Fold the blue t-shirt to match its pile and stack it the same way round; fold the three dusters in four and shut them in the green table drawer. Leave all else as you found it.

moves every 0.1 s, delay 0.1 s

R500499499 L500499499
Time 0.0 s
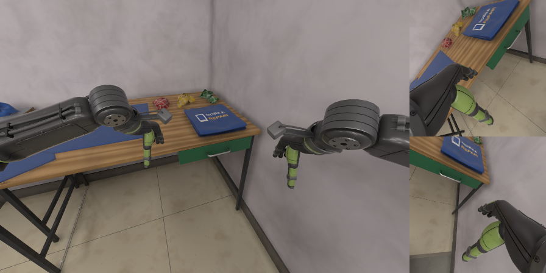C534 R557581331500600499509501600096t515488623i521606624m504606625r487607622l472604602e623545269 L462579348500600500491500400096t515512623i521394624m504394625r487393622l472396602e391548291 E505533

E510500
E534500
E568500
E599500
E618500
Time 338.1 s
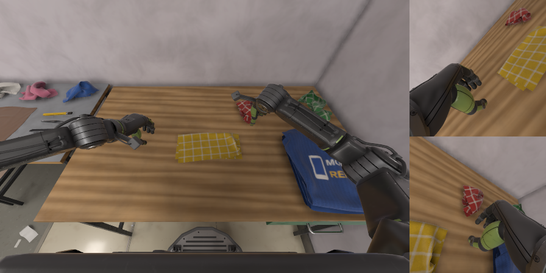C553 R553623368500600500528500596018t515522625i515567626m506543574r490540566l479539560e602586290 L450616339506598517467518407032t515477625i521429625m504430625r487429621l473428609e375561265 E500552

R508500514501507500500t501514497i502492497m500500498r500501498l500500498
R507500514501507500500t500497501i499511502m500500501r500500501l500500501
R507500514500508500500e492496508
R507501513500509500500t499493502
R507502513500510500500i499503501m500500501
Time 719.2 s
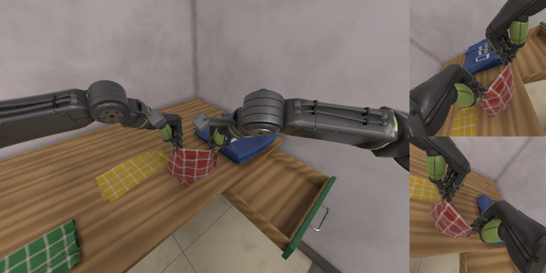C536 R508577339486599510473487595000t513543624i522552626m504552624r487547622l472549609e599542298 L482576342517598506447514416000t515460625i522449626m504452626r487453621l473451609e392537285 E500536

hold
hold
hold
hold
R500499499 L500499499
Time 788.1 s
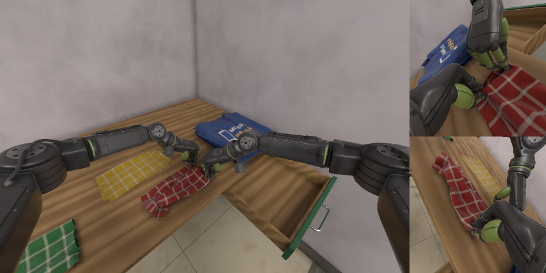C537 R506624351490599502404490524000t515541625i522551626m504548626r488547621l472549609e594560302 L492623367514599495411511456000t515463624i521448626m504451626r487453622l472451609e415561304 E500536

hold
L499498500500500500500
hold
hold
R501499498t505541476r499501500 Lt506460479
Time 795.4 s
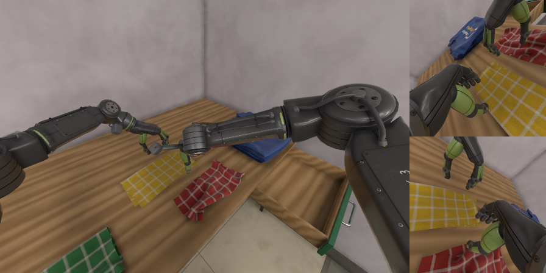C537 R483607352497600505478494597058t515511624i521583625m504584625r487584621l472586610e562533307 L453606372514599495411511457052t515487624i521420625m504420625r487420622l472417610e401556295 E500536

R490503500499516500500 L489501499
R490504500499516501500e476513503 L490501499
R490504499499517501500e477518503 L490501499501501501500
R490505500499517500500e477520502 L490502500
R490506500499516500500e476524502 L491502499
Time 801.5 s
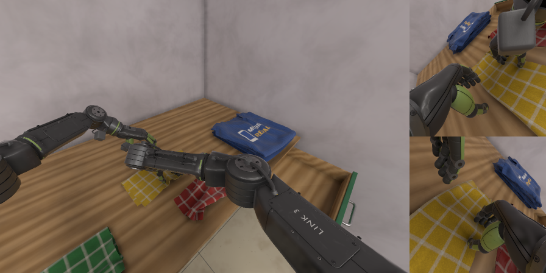C537 R466626353498600501555500584040t515516624i521570625m504573625r488570622l472575609e525569303 L440611372513599496409510460052t515487624i521420625m504420625r487420622l472417610e398559294 E500536

R501503498t500506500i500495500m500496500r500495500l500495500
Rt500506500i500495500m500495500r500495500l500495500
Rt500506500i500495500m500496500r500495500l500495500
Rt500507500i500495500m500496501r500495500l500495500
Rt500507500i500494500m500496501r500495500l500495500
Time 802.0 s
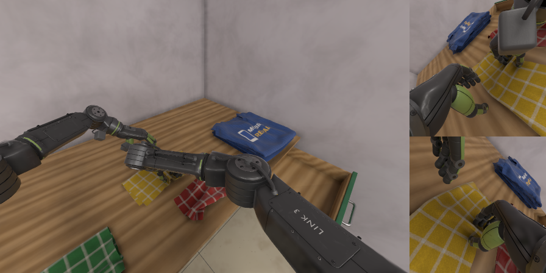C537 R465626353498600501555500584028t515521625i521562626m504566625r487562622l472566609e525569303 L440611372513599496409510460052t515487624i521420625m504420625r487420622l472417610e398559294 E500536

Rt500508500i500494500m500496501r500495500l500494500
R502503499t500508500i500494500m500495500r500495500l500494500
Rt500508499i500493499m500495500r500495500l500494500
R502502499t500509499i500493499m500495500r500495500l501494500
Rt500508499i500494499m500495500r500495500l501494500
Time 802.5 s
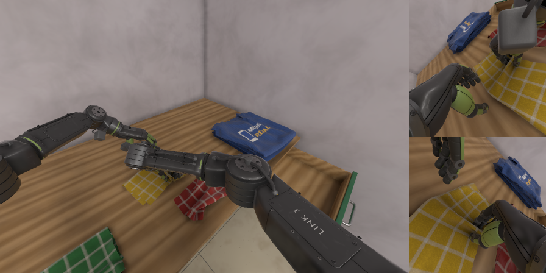C537 R465626353498600501555500584012t515530625i521554626m504558625r487554622l472557609e525569303 L440611372513599496409510460052t515487624i521420625m504420625r487420622l472417610e398559294 E500536

Rt500507500i500495499m500495500r500495500l500494500
R501503499t500502500i500495499m500495500l500495500
Rt500502499m500495500
Rm500495500
R501503498t501507498m500499499
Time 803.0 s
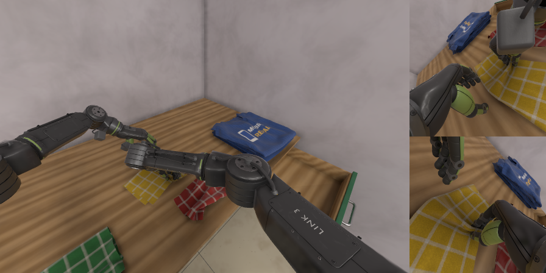C537 R466626353498600501555500584004t515532625i522549625m504552626r487547622l472549610e525569303 L440611372513599496409510460052t515487624i521420625m504420625r487420622l472417610e398559294 E500536

Rt502523493i498491496m500497497
Rt504537485i497483492m500493496
R501502498t506546476i497477488m501489494
hold
hold
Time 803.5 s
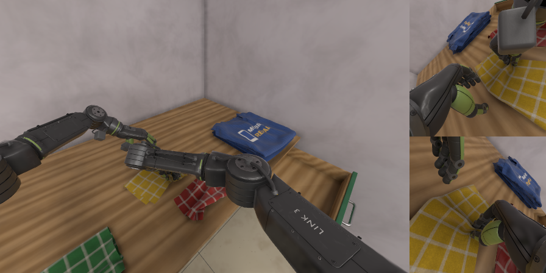C537 R466626353498600501555500584000t515535625i522549625m505551625r487547622l473549609e525569303 L440611372513599496409510460052t515487624i521420625m504420625r487420622l472417610e398559294 E500536

R501503499
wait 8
R502502499
hold
hold
hold
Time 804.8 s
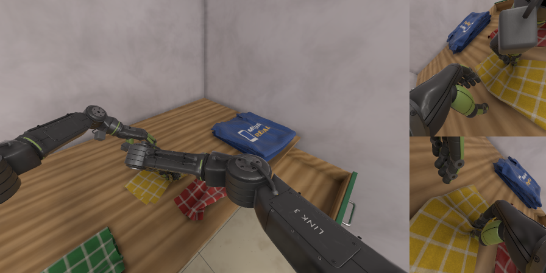C537 R466626353498600501555500584000t515535625i521549625m506551625r487547622l473549609e525569303 L440612372513599496409510460052t515487624i521420625m504420625r487420622l472417610e398559294 E500536

R501502499502497501500 Lt500495500i500502500m500501500r500502500l500503500
R502502499503494502500 L501499499500499500500t501490499i500504500m500502500
R502501499504490502500e517507505 L503499498500498501500t500496500i500502500m500501500
R502500498506488503500m499488494 L504500498500497502500t500502500m500502500
R503499498507487503500 L505500499500497502500
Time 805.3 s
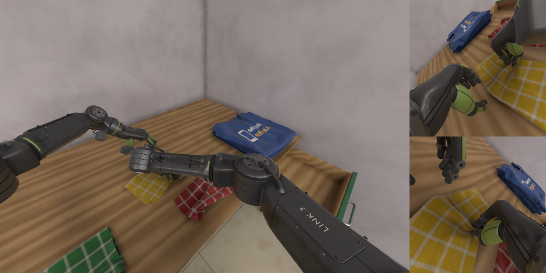C537 R466626353495600506545497589000t515535625i521550625m506551625r487547622l473549609e530570305 L441612372512599496410509458044t515480624i521423625m504421625r487421622l472420610e398559293 E500536

R503499498506486503500e523507506 L507501498500497502500
R502500498506486503500e521511504 L508501498501496502500
R502500498506487503500e521513502 L509502498501495502500
R502499499505489503500 L512505498500491504500
R502500499504491503500 L515509497500488506500
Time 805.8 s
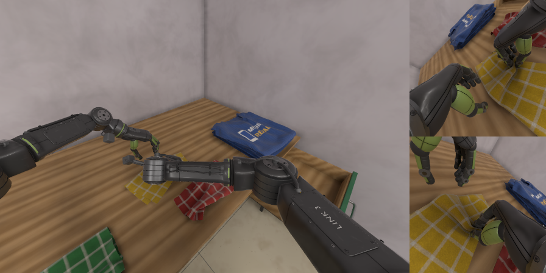C537 R466626353487598515523489597000t516535625i521550625m507551625r487547622l473549609e542574308 L444613372508600498413506451047t515484624i521422625m504422625r487421622l472420610e396558292 E500536

R502500499503493502500 L514509497500489506500e501488500
R501500499502495501500 L511507497501492504500
R501500499 L507503498
R501500499500499500500
hold
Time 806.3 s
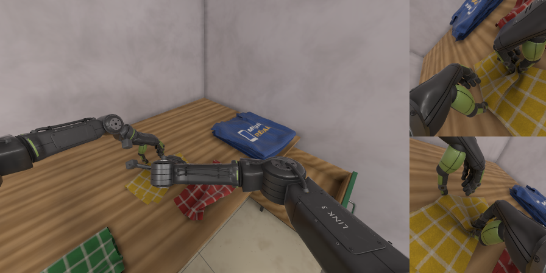C537 R466626353483597517514486598000t516535625i521550625m507551625r488547622l473549609e547575308 L449617371501600499421500439047t515484624i521422625m504422625r487421622l472420610e396553292 E500536

L501499499
L501501499
L502509499
L502517499
L502516499
L501510499
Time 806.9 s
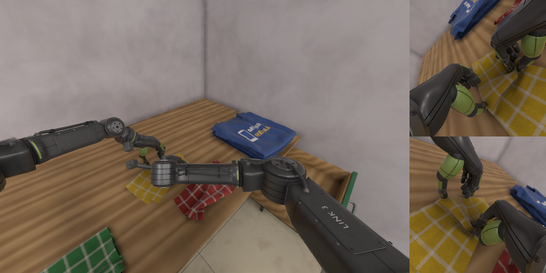C537 R466626353483597517514486598000t516535625i521550625m507551625r488547622l473549609e548575308 L449621371501600499421500439047t515484624i521422625m504422625r487421622l472420610e397556292 E500536

hold
L501500499
hold
hold
L501500499
L501503499
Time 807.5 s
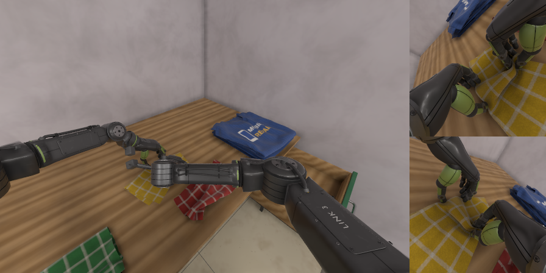C537 R466626353483597517514486598000t516535625i521550625m507551625r488547622l473549609e548575308 L449624371501600499421500439047t515484624i521422625m504422625r487421622l472420610e397557292 E500536

L501505499
L501504499
L500504499m500499500
hold
Lm500498500
L500505498
Lm501498501
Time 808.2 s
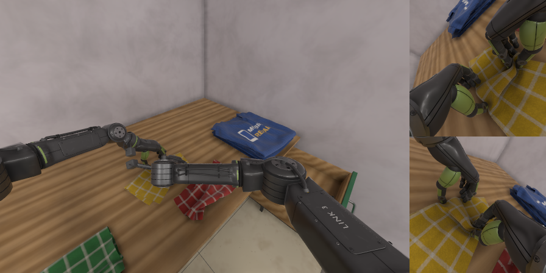C537 R466626353483597517514486598000t516535625i521550625m507551625r488547622l473549609e547575309 L450625371502600499421501439047t515485624i521423625m504422625r487421622l472420610e397558293 E500536

L500504498i500498501
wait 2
L500504498499500501500t500495500i500505500m500505500r500505500l500504500
Li500506500
Lm499505500r500505500
Lt500496500i500506500m499505500r500506500l500504500
L499505497i500506500m500505500
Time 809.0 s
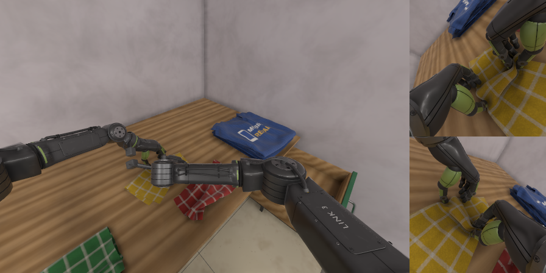C537 R466626353483597517514486598000t516535625i521550625m507551625r488547622l473549609e547575309 L450625371502600499421501438039t515480624i521426626m504427625r487426622l472424610e397558293 E500536

Lt500496500i500507500m500505500r500506500l500504500
Lt500496500i500507499m500505500r500506500l500505500
Lt500496500i500507499m500505500r500506500
Lt500496500i500507500m500505500r500506500l500505500
Lt500496500m500505500r500506500l501506500
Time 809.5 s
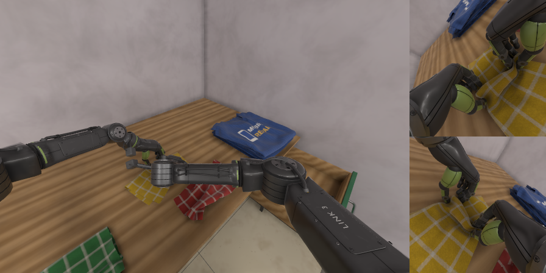C537 R466626353483597517514486598000t516535625i521550625m507551625r488547622l473549609e547575309 L450625371502600499421501438027t515476624i521434625m504434625r487436622l472430610e397558293 E500536

Lt500496500i500505500m500505500r500506500l501506500
Lt500495500i500507500m500505500r500506500l500506500
L499505497t500495500i500507500m500505500r500506500l500506500
Lt500495500i500507500m500505500r500506500l500506500
L499505497t499495500i500501499m500505500r500506500l500506500
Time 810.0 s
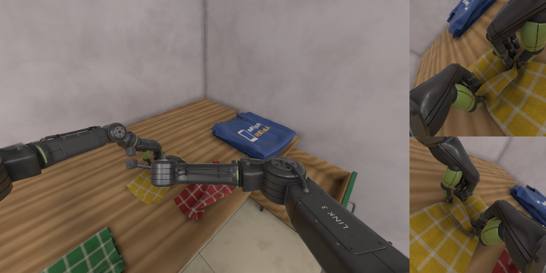C537 R466626353483597517514486598000t516535625i521550625m507551625r488547622l473549609e547575309 L450625372502600499421501438012t516469624i521441626m504442625r487445622l472439610e397558293 E500536

Lt499495500m500505500r500506499l500506500
Lt500495500m500505500l500506499
Lt500494500m500505500l500506499
Lt500494500m500505500r500501500
Lt500496499m500501499r500499500l500501500
